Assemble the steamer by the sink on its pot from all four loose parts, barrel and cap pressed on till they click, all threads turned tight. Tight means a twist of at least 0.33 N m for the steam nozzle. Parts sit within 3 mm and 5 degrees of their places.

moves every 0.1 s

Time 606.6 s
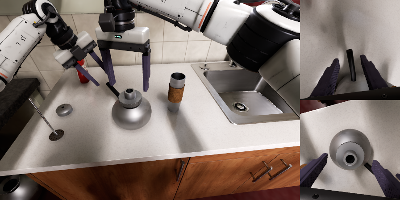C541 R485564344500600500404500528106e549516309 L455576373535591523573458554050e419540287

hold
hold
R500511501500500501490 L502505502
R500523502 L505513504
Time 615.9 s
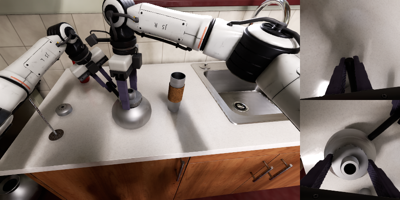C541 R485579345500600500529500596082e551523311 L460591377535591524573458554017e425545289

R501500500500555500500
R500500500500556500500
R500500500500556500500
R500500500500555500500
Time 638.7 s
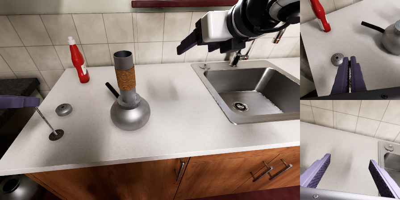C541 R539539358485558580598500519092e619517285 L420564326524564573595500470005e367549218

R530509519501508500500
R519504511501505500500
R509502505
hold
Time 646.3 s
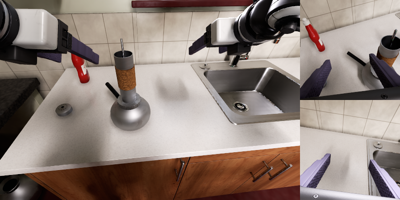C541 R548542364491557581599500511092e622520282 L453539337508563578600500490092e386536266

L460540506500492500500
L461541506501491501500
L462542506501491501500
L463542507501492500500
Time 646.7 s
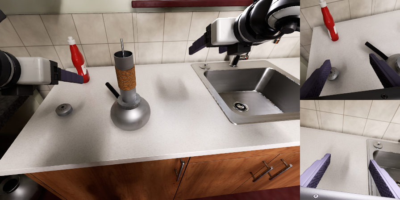C541 R548542364491557581599500511092e622520282 L436557340497562579600500503092e377546253

L463542508500492500500
L464543508500491500500
L466543509501492500500
L471540510501493500500
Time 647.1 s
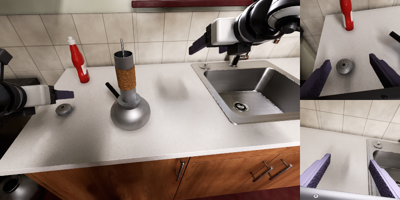C541 R548542364491557581599500510092e622519282 L420576344488561578599500515092e373553243

L481530509501494501500
L490520507500496501500
L497509505500498500500
L499502502
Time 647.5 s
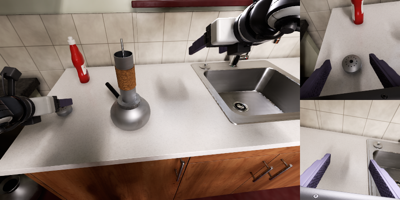C541 R548542364491557581599500510092e622519282 L414586347483561577598500521092e374557242

L500500500
hold
hold
L500505503
L499511507
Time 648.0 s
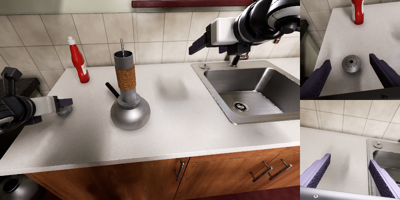C541 R548542364491557582599500510092e622519282 L414586348483561578598500522092e374557242

L498520512
L497526515
L497523513
L498516510
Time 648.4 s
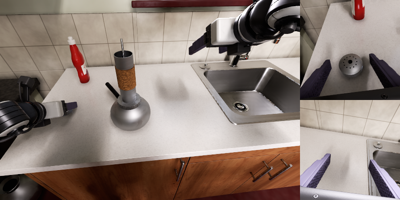C541 R548542364491557581599500510092e622519282 L413596353483561577598500522092e377561244

L499509505
L500504502
hold
L500501500
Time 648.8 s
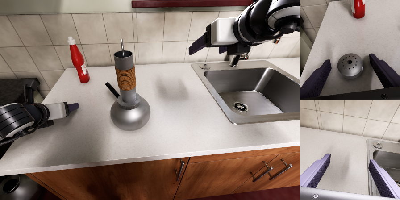C541 R548542364491557581599500510092e622519282 L413599355483561578598500522092e377563244

L500500500500500500460
L500500500500500500460
L500500500500500500460
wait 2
L500500500500500500460
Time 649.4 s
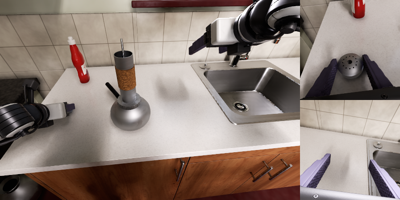C541 R548542364491557581599500510092e622519282 L413599355483561578598500522058e377563244

L500500500500500500490
L500500500500500500490
L500500500500500500490
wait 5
L500493500
L500485500500501500500
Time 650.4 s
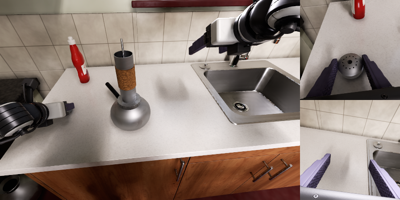C541 R548542364491557581599500510092e622519282 L413597355483561578598500521058e377562244

L504472500500503500500e496486503
L511461499500505500500e497482506
L520455498500506500500e500482511
L527453497500507500500
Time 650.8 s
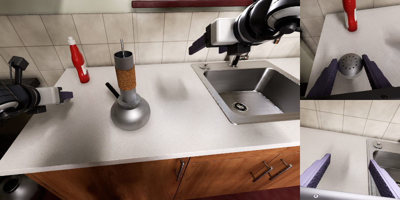C541 R548542364491557582599500510092e622519282 L419580354489561579599500514058e376556247

L532453496500508500500
L534454496500508500500
L535456496500508500500
L536456496500508500500
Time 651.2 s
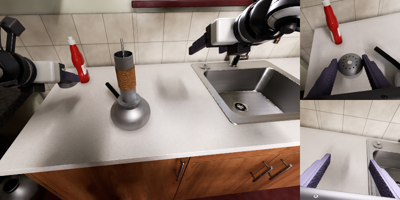C541 R548542364492557581599500510092e622519282 L434560352498561579600500502058e379549256

L537457496500508500500
L538457496500507500500
L539458495500507500500
L539459495500508499500
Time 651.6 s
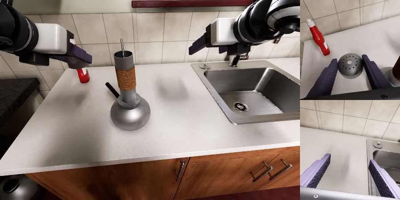C541 R548542364492557581599500510092e622519282 L451541350507561579600500490058e387540267

L540460495500508499500
L541461495500508500500
L543463494501508500500
L544465494501507500500
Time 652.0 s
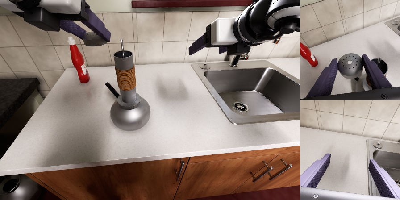C541 R548542364492557582599500510092e622519282 L469524347517561578598500479058e398529277

L543472495500507500500
L540482495500506500500
L528495496501505499500
L515505498
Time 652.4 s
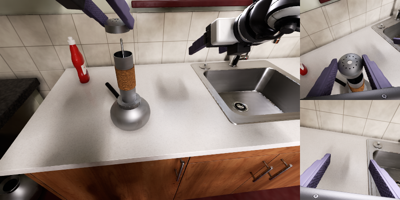C541 R548542364491557581599500510092e622519282 L484518345523561576596500471058e409522282

L505506499
L501503500500501500500
hold
hold
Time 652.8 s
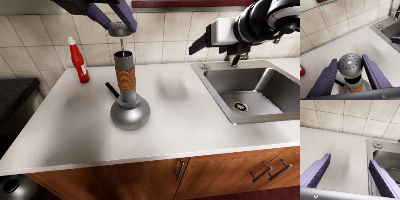C541 R548542364491557581599500510092e622519282 L485520345524560576595500470058e409523282

L499507501
L499515501
L499524500
L500529500
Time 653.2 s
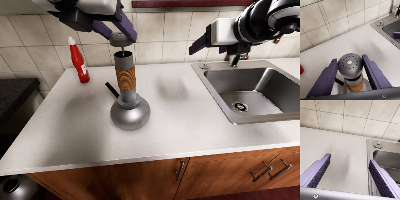C541 R548542364491557581599500510092e622519282 L484527345524560576595500470058e407527282

L500526500499499500500
L500519500
L500511500
L500507499
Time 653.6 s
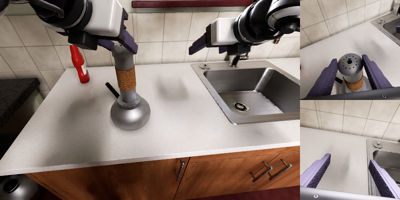C541 R548541364491557582599500510092e622520282 L484533346524560576596499471058e406532282

L500507500
hold
hold
L499501502494500503500
L500495503489500505500
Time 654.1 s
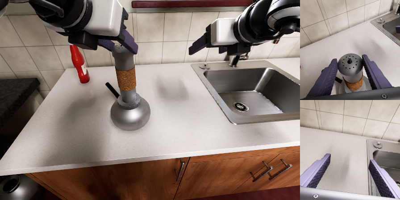C541 R548542364491557582599500510092e622520282 L484533346523563574596499471058e407531282

L501494503489500505500
L501496501491500503500
L500501501495500501500
L500504500
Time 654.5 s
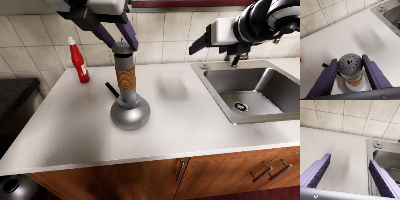C541 R548542364491557582599500510092e622519282 L485532346520573565596500471058e412525284

L499505499501500500500
L499503497503500500500
L499502497506500498500
L499502499509500497500
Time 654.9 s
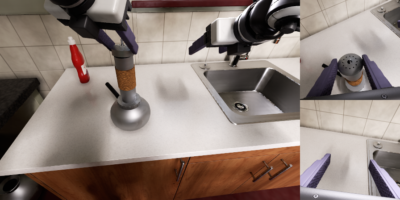C541 R548542364491557581599500510092e622519282 L484534345521570569596500471058e409528283

L499504500509500497500
L499505501508500498500
hold
hold
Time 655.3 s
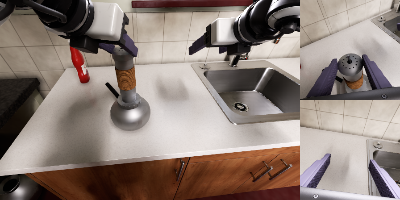C541 R548542364491557581599500510092e622520282 L484535346523561576596500471058e406532281

L500500500500500500500
hold
hold
L500508501499500500500
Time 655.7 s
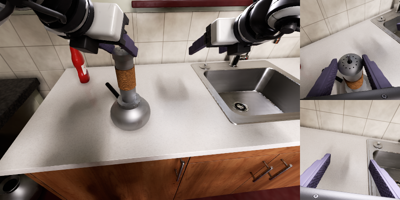C541 R548542364491557581599500510092e622520282 L484535345523561576596500470058e405532281

L500516502498500501500
L500517502498500501500
L500520502496500501500
L499521503
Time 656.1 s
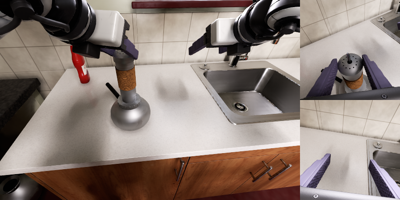C541 R548541364491557582599500510092e622520283 L485537346524560577596500470058e405534282

L499519503
L499514503
L499508502497500501500
L499502502
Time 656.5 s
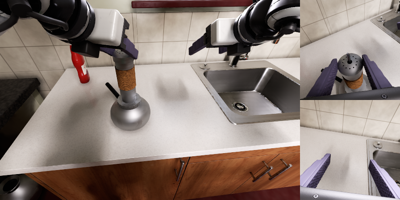C541 R548542364491557582599500510092e622520282 L484537345524560576595500470058e405534281

L499496502499500500500
L499495501
hold
hold
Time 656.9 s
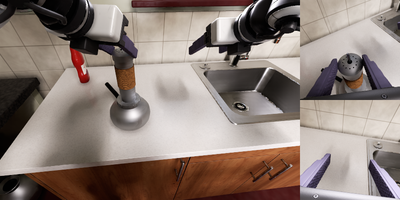C541 R548541364491557581599500510092e622519282 L484536346523562575596500470058e405533281

hold
hold
hold
L500499499
L500502499501500500526
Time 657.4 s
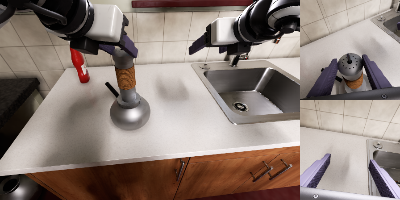C541 R548542364491557581599500510092e622519282 L484536346524561575596500470058e405533281

hold
hold
hold
hold
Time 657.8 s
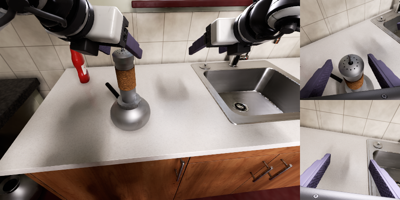C541 R548542364491557581599500510092e622519282 L484536346524561576596500470084e405533281

hold
L500500499
L498494496
L495486492
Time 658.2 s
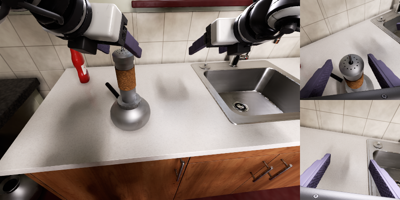C541 R548542364491557581599500510092e622519282 L484534344524561576596500470084e405533281

L485477485
L475470480
L467471478
L464476479
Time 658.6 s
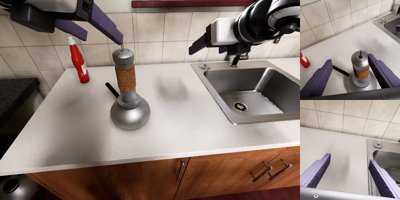C541 R548542364491557582599500510092e622520282 L472523336524561576595500470084e398528277

L470485485
L480492491
L491497497
hold
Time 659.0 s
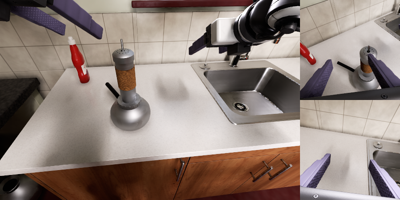C541 R548542364491557581599500510092e622520282 L465519332524561576595500470084e392527271

L500500500
L500500500
hold
hold
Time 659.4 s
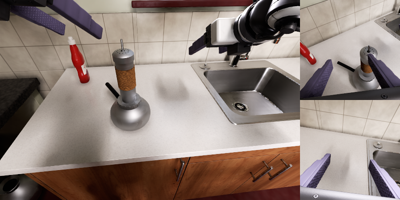C541 R548542364491557581599500510092e622519282 L464519332524561576596500470084e392527271

hold
hold
hold
hold
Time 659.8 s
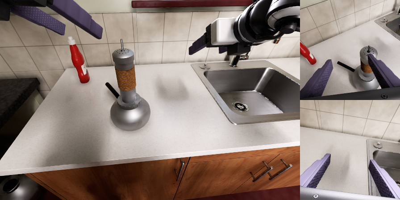C541 R548542364491557581599500510092e622519282 L464519333523561576596500470084e392527271

done
